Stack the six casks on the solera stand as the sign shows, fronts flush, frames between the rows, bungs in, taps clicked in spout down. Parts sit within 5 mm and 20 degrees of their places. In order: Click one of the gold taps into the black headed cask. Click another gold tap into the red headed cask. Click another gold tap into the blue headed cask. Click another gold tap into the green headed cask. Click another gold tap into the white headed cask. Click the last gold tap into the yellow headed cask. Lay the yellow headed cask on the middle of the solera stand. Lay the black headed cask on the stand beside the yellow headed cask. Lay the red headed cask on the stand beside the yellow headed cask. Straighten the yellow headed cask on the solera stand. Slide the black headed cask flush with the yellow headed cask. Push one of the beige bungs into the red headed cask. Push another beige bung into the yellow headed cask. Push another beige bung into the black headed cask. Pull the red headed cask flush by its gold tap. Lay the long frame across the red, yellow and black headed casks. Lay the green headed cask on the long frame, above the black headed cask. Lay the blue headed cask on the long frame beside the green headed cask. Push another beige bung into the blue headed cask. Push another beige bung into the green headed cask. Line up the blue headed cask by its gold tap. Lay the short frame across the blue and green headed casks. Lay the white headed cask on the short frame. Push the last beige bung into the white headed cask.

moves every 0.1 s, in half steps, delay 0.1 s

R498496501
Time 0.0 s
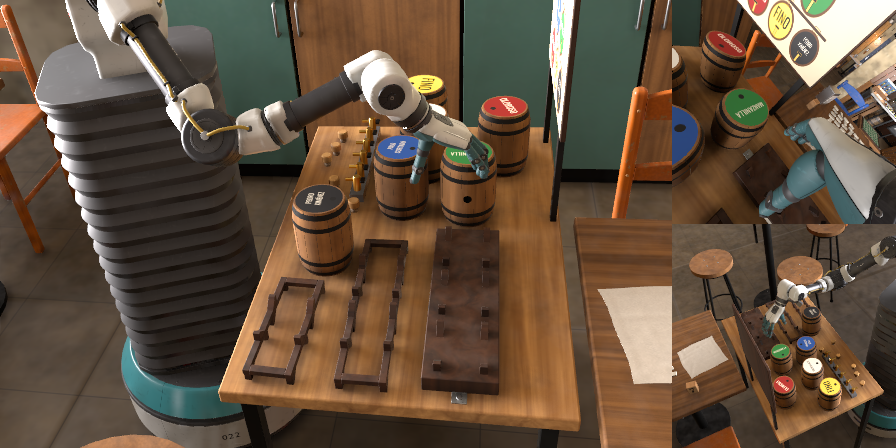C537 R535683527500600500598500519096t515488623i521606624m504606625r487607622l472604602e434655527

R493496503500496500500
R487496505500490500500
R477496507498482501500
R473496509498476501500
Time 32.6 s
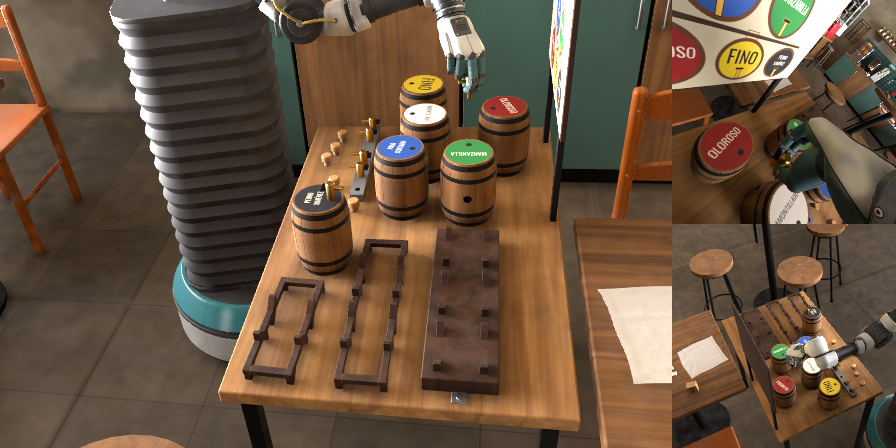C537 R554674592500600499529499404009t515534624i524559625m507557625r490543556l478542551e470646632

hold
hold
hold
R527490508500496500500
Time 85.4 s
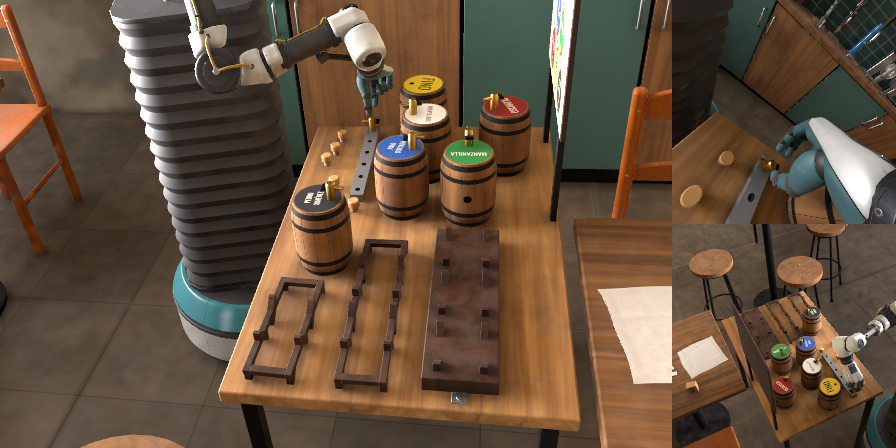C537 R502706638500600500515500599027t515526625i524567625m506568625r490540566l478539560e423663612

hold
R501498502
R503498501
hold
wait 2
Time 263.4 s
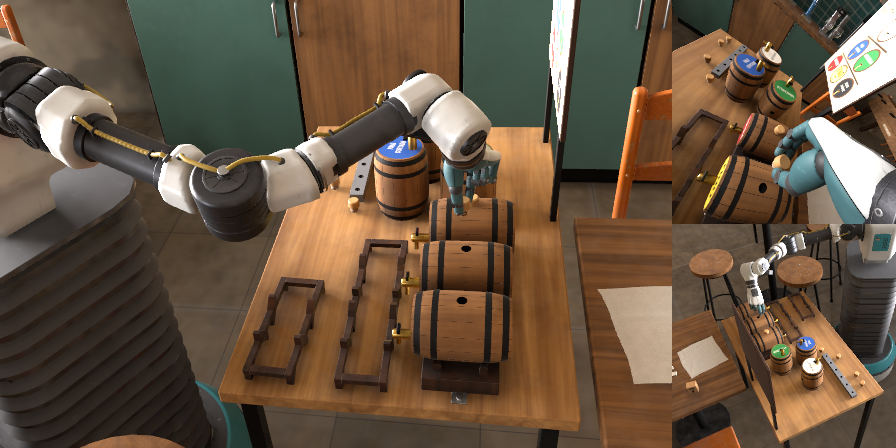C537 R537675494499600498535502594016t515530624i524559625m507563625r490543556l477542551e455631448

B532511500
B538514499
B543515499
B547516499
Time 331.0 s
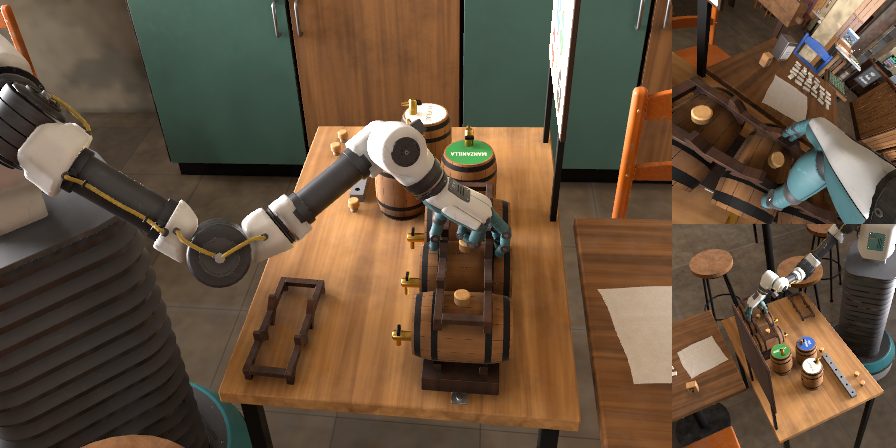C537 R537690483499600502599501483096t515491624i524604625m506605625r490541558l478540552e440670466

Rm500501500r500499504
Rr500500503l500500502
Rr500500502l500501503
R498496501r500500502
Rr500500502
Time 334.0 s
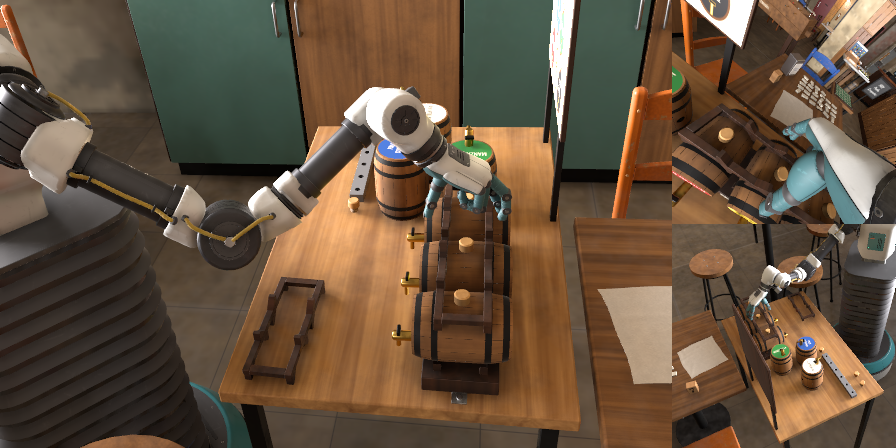C537 R538680492499600505600501492096t515488623i524605625m506606625r490540566l479539560e444666472

hold
Rt500497499i499505498m500501499r500500501
Rt500489495i499513493m499508495r499501514l500499504
Rt498482490i498520488m499516490r497524541l499506529
Rt499481486i498519486m498520486r496566545l494539545
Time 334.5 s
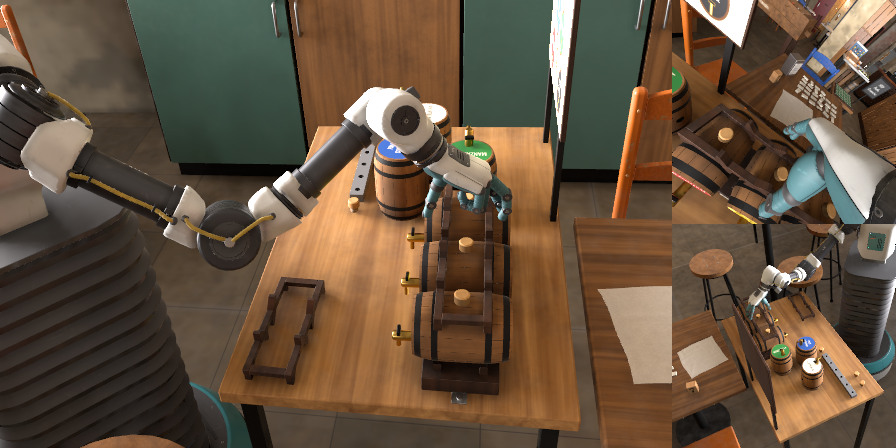C537 R538680492499600505600501492096t515485622i523609623m506608624r490539569l479539561e444666472

Rt498486489i498516487r497586523l491579524
Rt501493492i499510490m499510492r500568499l491578496
Ri500503495r502527493l494549479
Rt502499498r501511494l499515488
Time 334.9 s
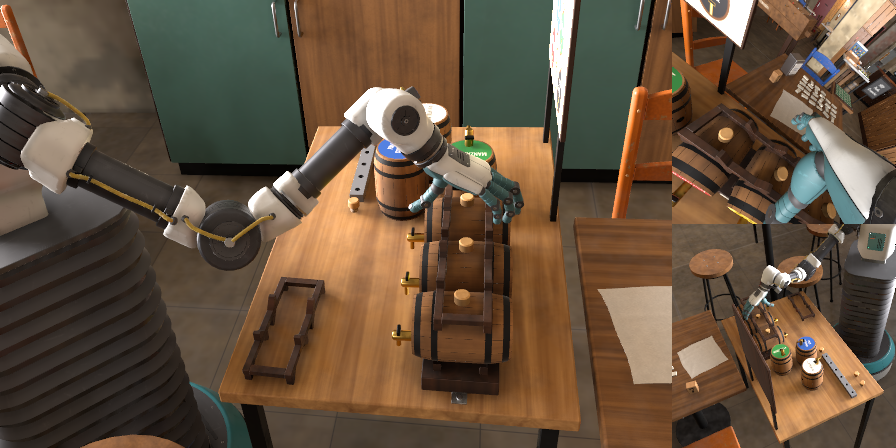C537 R538680492499600505600501492096t513465608i521630608m504628610r486620610l471608598e444666472

R496494502i500499500l501504496
R496484502l501502498e500486500
R496466502e500468500
R498446501e498450501
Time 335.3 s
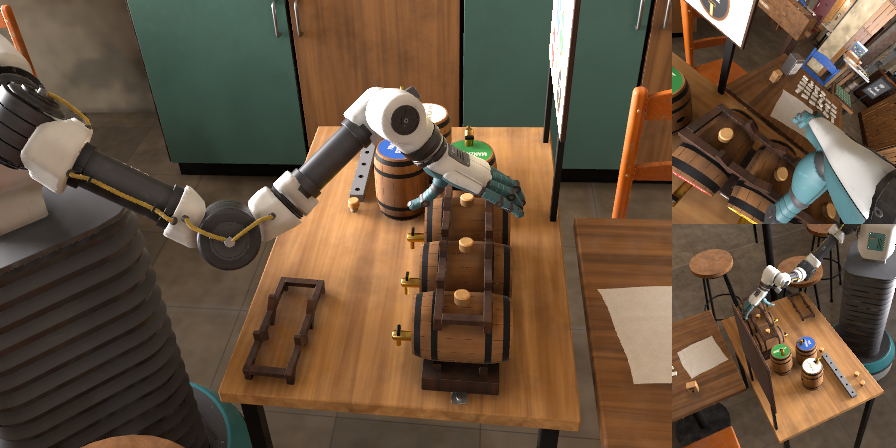C537 R538678492499600505600501492096t516464606i521630607m504630608r487631604l470624584e444664472

R498442501e499444503
R498446501e499444503
R498460501e496450500
Re495468498
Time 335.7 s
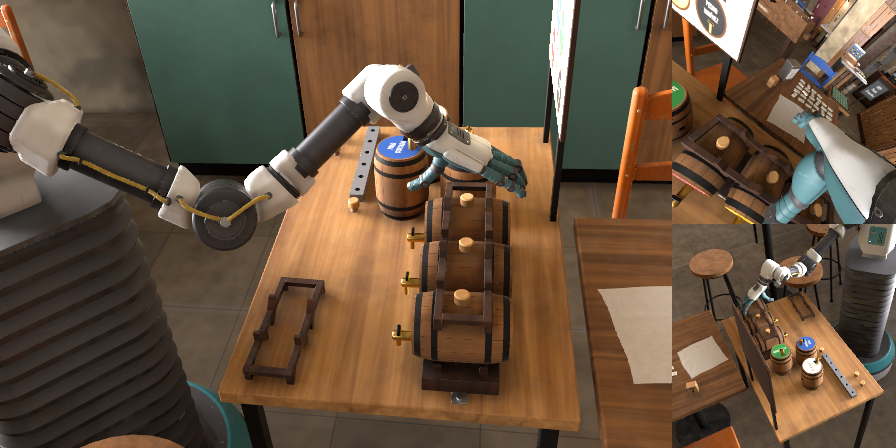C537 R538668492500600505600501492096t516464606i521630607m504630608r487631604l469624584e444654473

hold
hold
hold
hold
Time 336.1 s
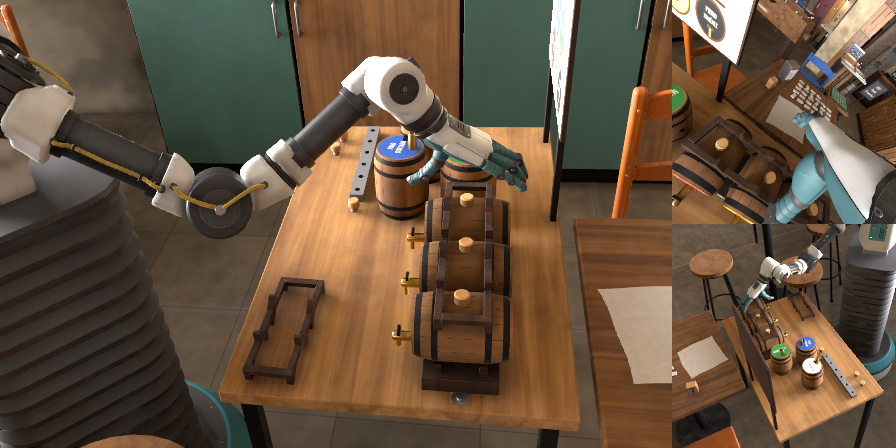C537 R538667492499600505600501492096t516464606i521630607m504630608r487631604l469624584e443652473

hold
R496494500 B501501499
B507506496
B516515491
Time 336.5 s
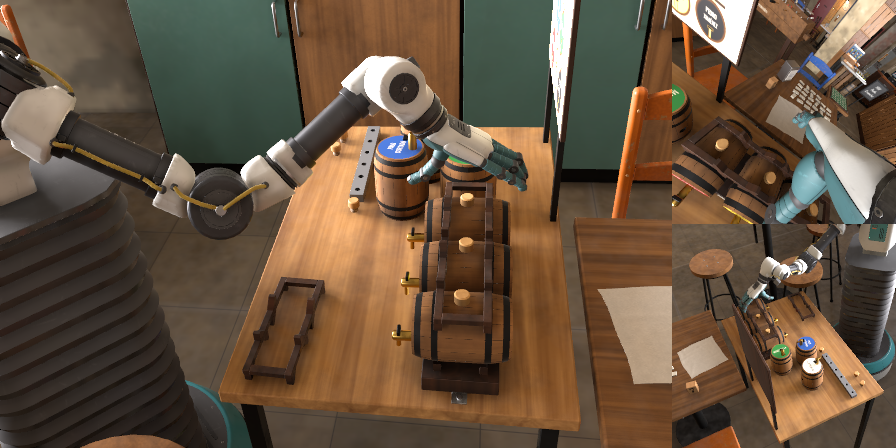C537 R538667492500600505600501492096t516464606i521630607m504630608r487631604l469624584e443652473

B526524485
B535531481
B541536478
B544539476
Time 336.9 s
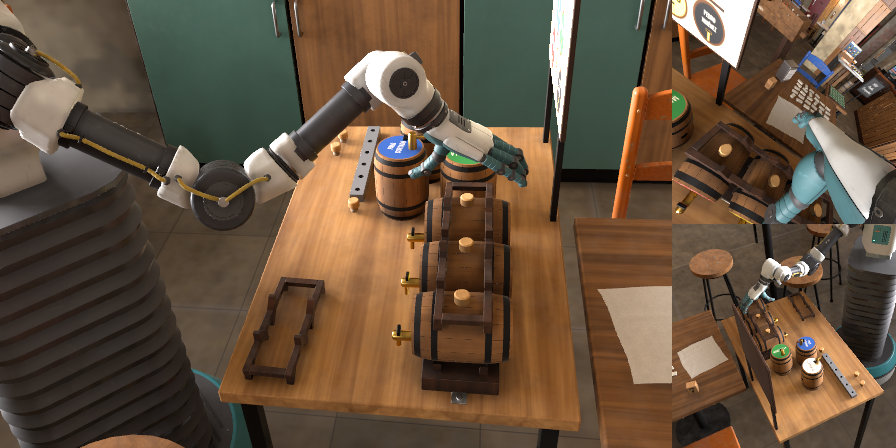C537 R540667498500600505599501487096t516464606i521630607m504630608r487631604l469624584e445653487

B544539476
B543537476
B539534478
B534530481
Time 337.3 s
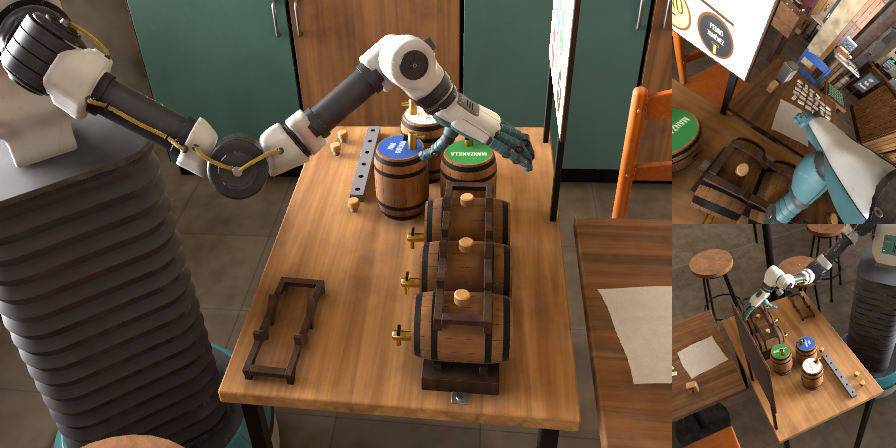C537 R545667509500600505598501481096t516464606i521630607m504630608r487631604l469624584e449652502

B525522486
B516514491
hold
hold
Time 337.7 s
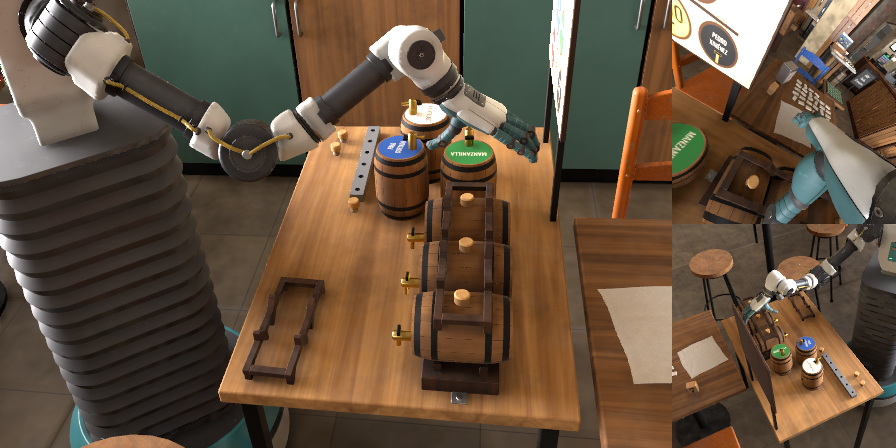C537 R548667514500600505597501477096t516464606i521630607m504630608r487631604l469624584e451652509

hold
hold
hold
hold
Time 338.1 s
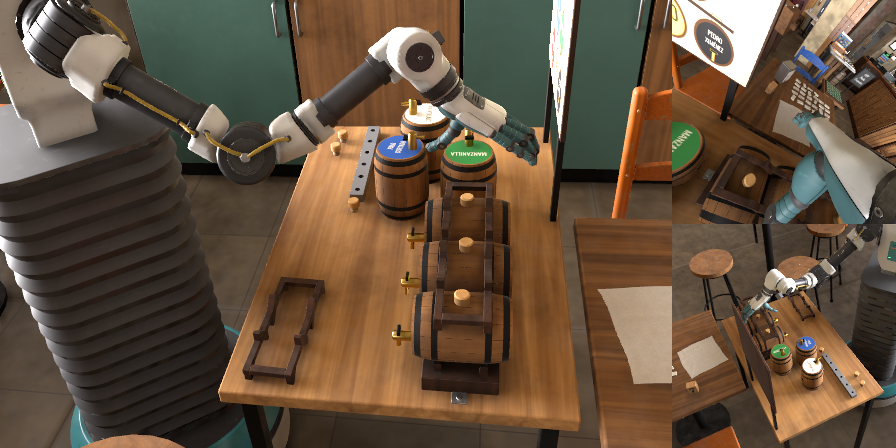C537 R547667512500600505597501477096t516464606i521630607m504630608r487631604l469624584e451652509

hold
hold
hold
R497500523502494499500t500504505i500493506m500493506r500493506l502494507
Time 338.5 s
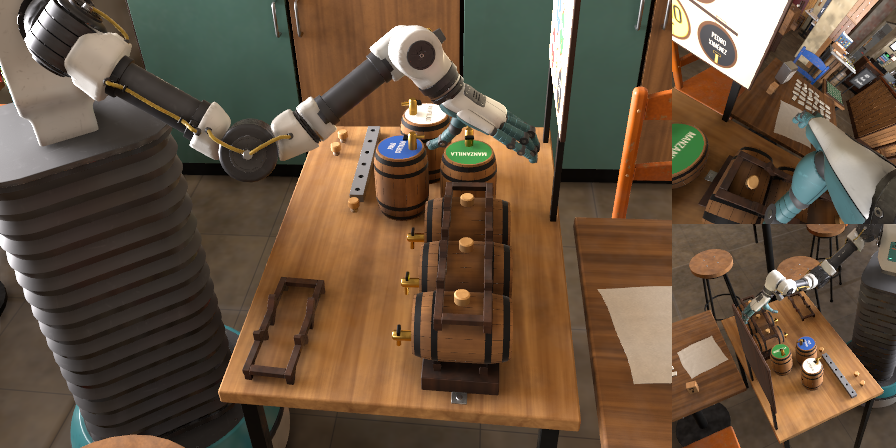C537 R548667514500600505597501477096t516464606i521630607m504630608r487631604l469624584e451652509

R498504553504486500500t500512510i500488510m500488510r500488510l502489511
R499510585506478500500i500488510m500488510r500488510l502490510
R499512596508474499500t500510507i500494504m500495504r500495504l501496504
R496516606510470498500t500504503r500496503l500498502
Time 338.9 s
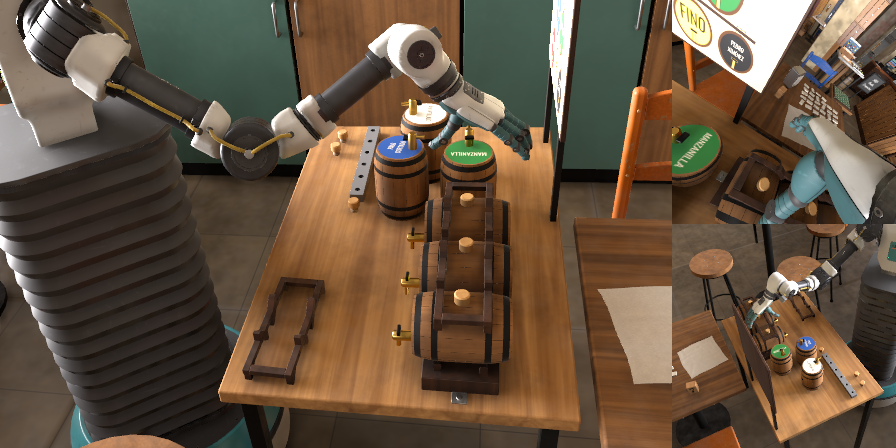C537 R548668521500600507599501484096t515473614i521620616m504620617r487621613l471615594e451653514

R497516603510470498500t500499499i500496501m500498500r500497502l500499501
R496520604510472498500t499494496i500498502m500497502
R496520599510474498500t500499499i500498502
R496518584508478499500t500504502i500502499m500501500
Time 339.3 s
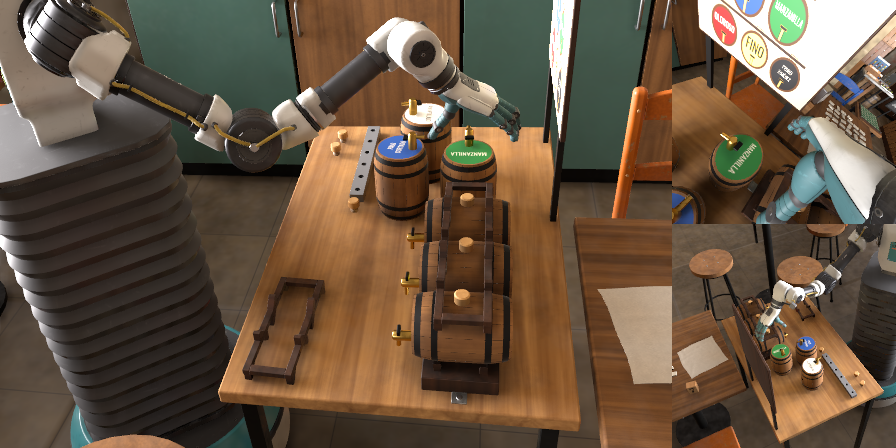C537 R547673544498599514600501506096t515474615i521616618m504617619r488616616l472613596e450655526

R497516564506482498500t500512505i500496501m500497500
R498524536504490498500t500501500i500499500m500499500
R497530514502496499500t500502501
R496524502t500509503i500496502m500497501
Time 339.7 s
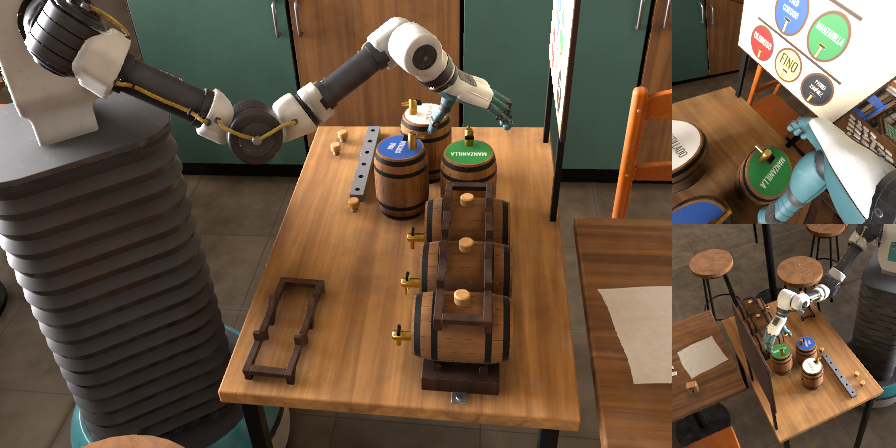C537 R547677555497598517599500516096t515481618i521614619m504615619r488616616l472613596e450655530

Rt500521506i500490503m500494501
Rt500496499i500502500m500501501
Rm500503500
hold
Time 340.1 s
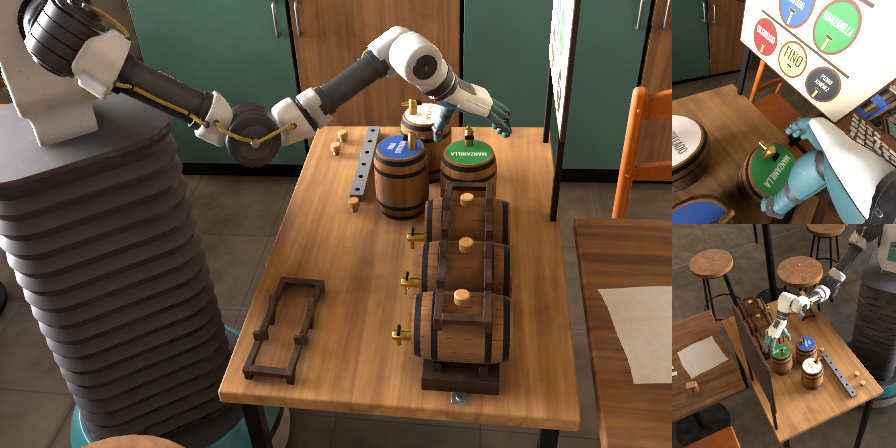C537 R547680555497598517599500516096t515492622i521608621m504612620r488616616l472613596e449657529

R498506501i500502499
R498528501498504501500t500499499
R497548503498506501500
R497556503
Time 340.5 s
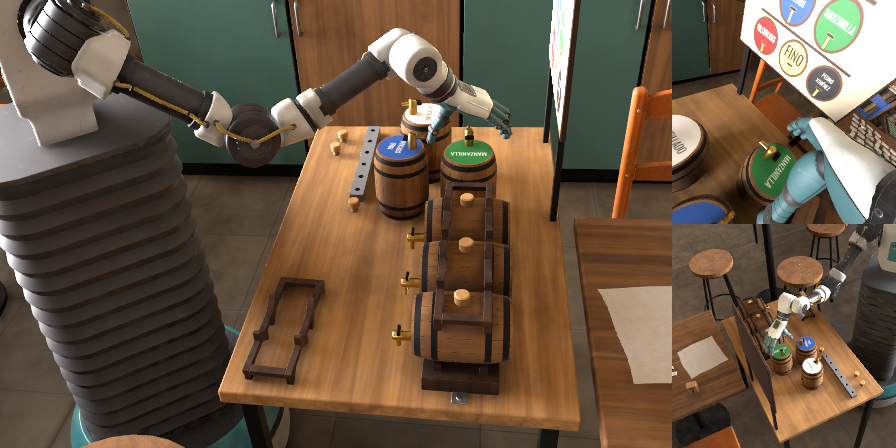C537 R547684555497599517599500515096t515478618i521615619m504616620r488616616l472613596e448658530

R496556502
R496556500
R496546500
R498532501
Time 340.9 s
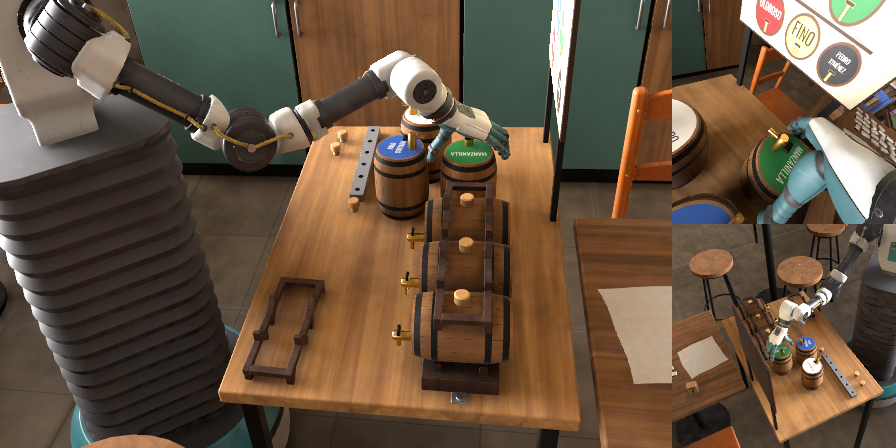C537 R547695555497599517599500514096t515479618i521615619m504616620r488616616l472613596e446660530

R498514501
hold
hold
Rt500505503i500494503m500495503r500495503l500495504
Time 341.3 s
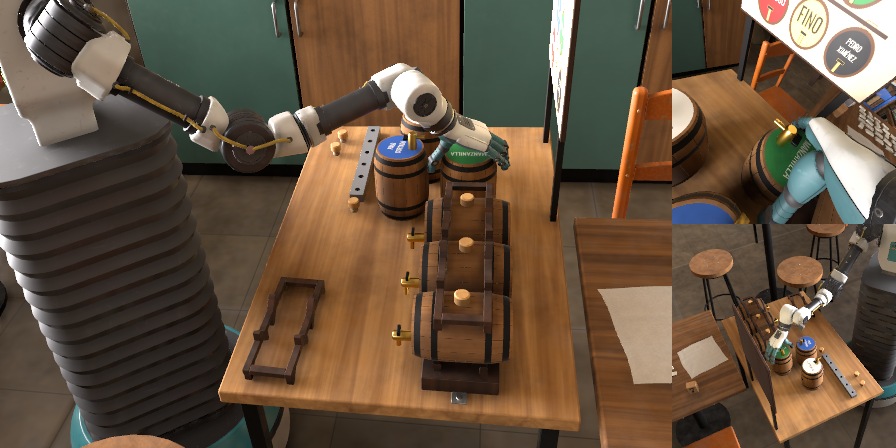C537 R547699555497599517599500514096t515479618i521615619m504616620r488616616l472613596e446660531

hold
Ri500499501m500495503r500495503
R496498500t500504502i500502499m500500499r500495503l500492505
Rt500503502m500501499r500495502
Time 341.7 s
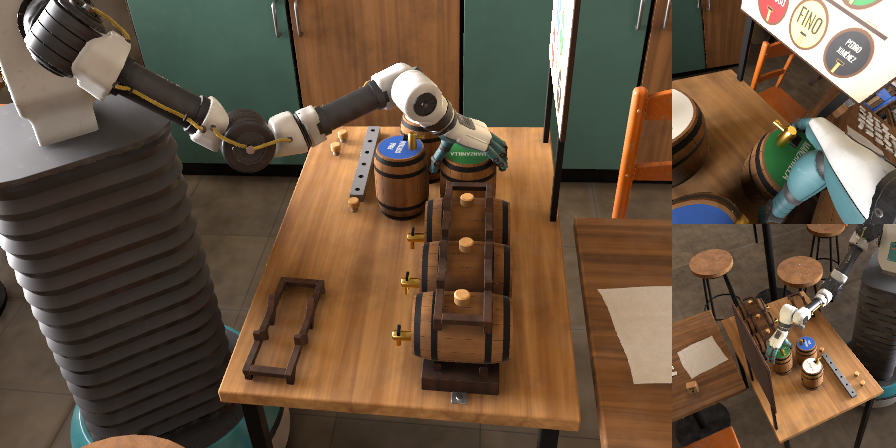C537 R547699555498599517599500514096t515483620i521613620m504612623r488611619l472608600e446660531

Rt500508502i500493503m500496501l500497502
Rt501531504i499480506m500487503r500498501
Rt502554499i499468506m500480503
Rt502559495i499467505m500478502
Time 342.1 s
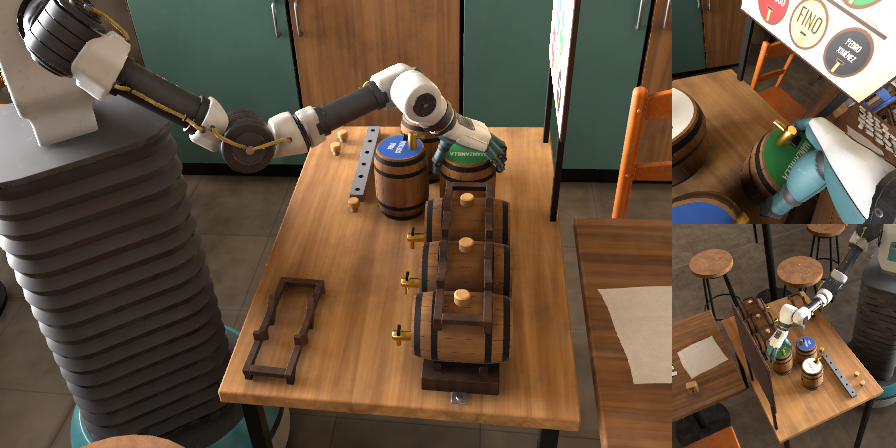C537 R547699555498599517599500514096t515489622i521609622m504610623r488607621l471604602e446660530

Rt502559495i499469505m500478502r500499500
hold
Ri499468505
Rm500477502r500490502
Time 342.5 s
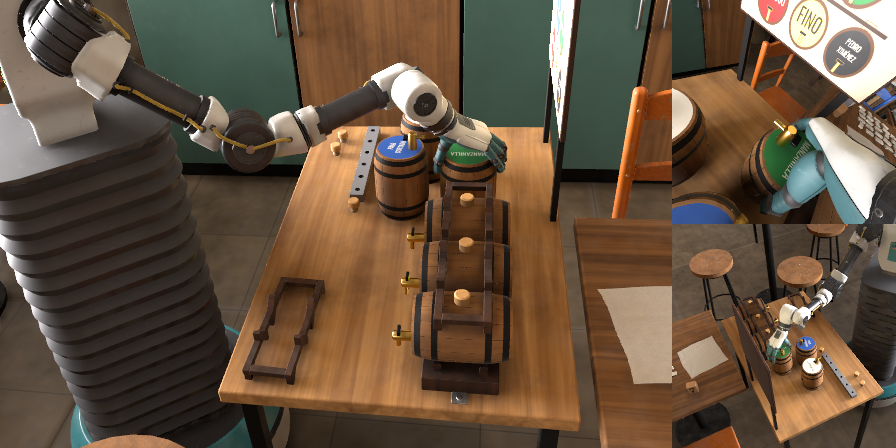C537 R547699555497599517599500514096t515491623i521608621m504611623r488607621l471604602e446660531

hold
R496486502
R496462502
R496434502
R498410501
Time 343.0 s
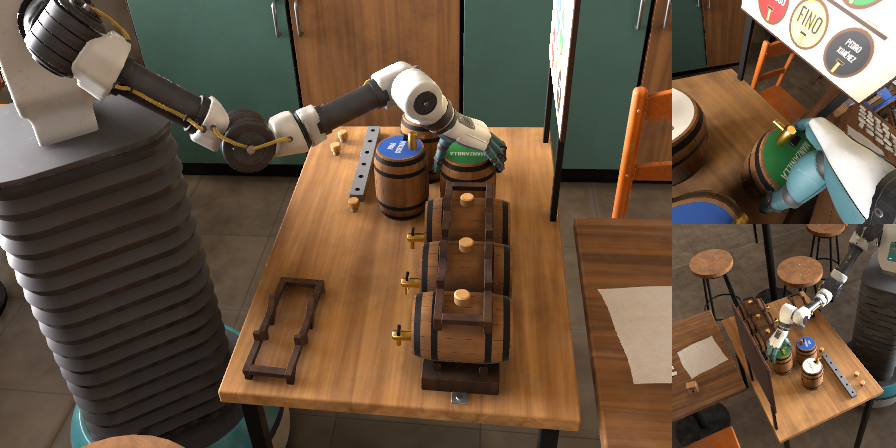C537 R547696555496599517599501514096t517491623i520609621m504611623r487606622l471604602e446660530

R493398494502504495500t499555494i500466505m501475502r502491502
R490384482503514492500
R483376475504520490500
R473378472507524491500t498553494r502490502
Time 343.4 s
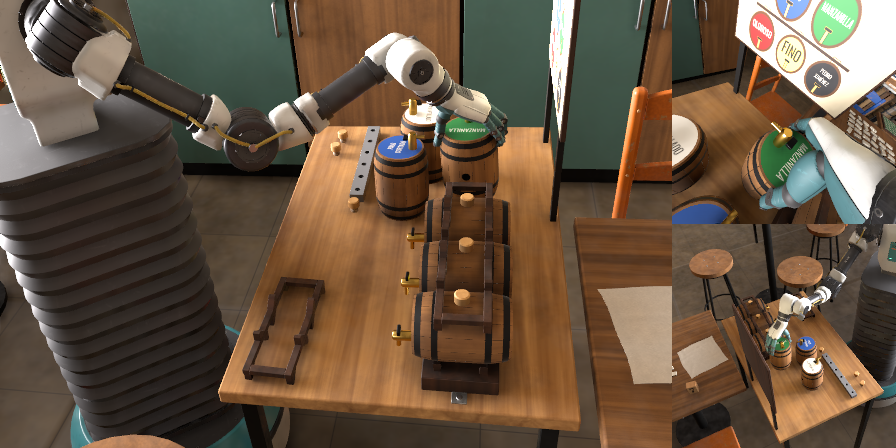C537 R547680554500598518599498510096t517494624i521609622m504612623r486605622l471604602e447659529

R459384469507526491500
R445396462505528491500
R425418455502530495500
R410444446501530497500t498553494m501473502r503489502
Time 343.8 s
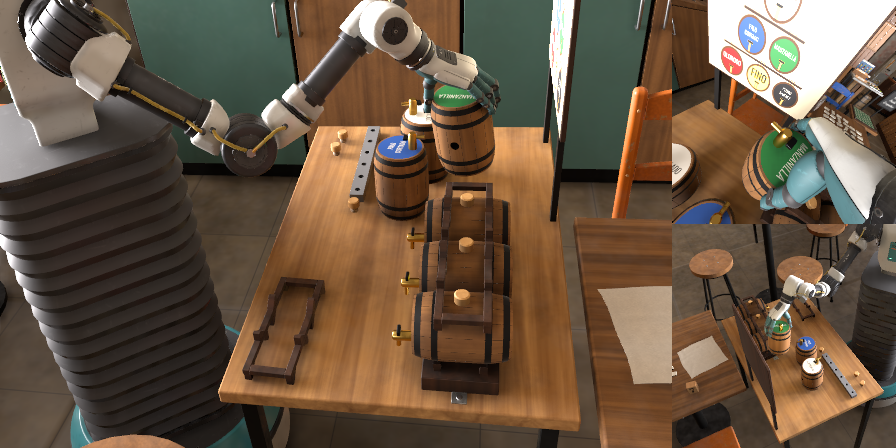C537 R539657547510597521599491491096t516494624i521609622m504612623r487606622l471604602e446660523

R399476445501530502500
R394502444500528504500
R394526449500528506500
R400540448500528506500
